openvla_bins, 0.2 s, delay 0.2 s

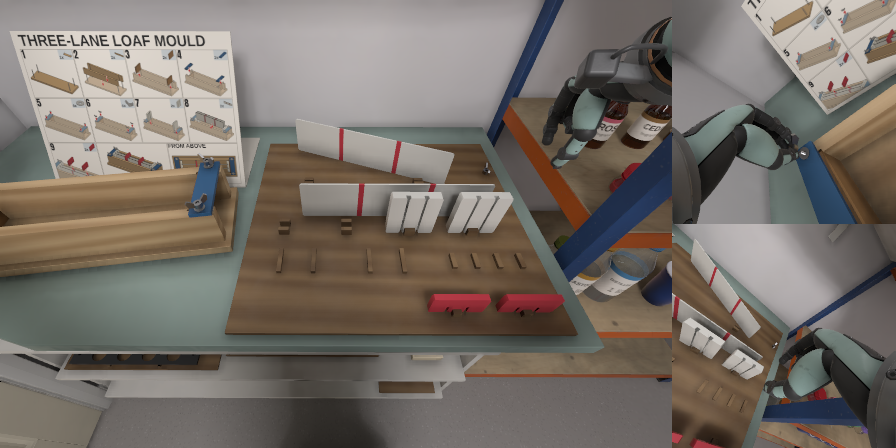R 260 -91 360, 0 65 76, 18 -75 64, 18, tips 13 18 105, 13 61 105, 6 36 62. L -665 -91 508, 0 64 77, 26 74 -62, 5, tips 13 -30 104, 20 -48 106, 6 -47 105. Base. Head 0 40. Camera 467, 0 -65 -76

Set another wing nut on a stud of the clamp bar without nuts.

128 128 128 128 128 128 58 128 128 128 128 128 128 128 128 128 128 131 132 128 128 128 0 128 128 128 128 128 128 128 128 128 128 128 128 128 128
